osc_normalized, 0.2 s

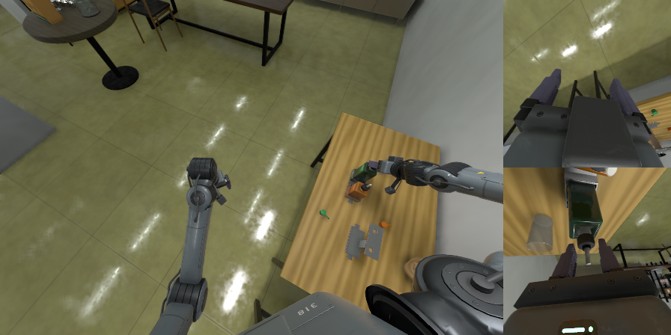R 307 -680 885, 50 -28 -82, 50 86 1, 42. L 462 31 908, 0 0 -100, 0 -100 0, 94. Camera 216 -23 1571, 39 -16 -91, -38 -92 0

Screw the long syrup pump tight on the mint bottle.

[0.003, 0.001, -0.020, 0.101, 0.186, 0.001, 0.10, 0.000, 0.000, 0.000, 0.000, 0.000, 0.000, -1.00]
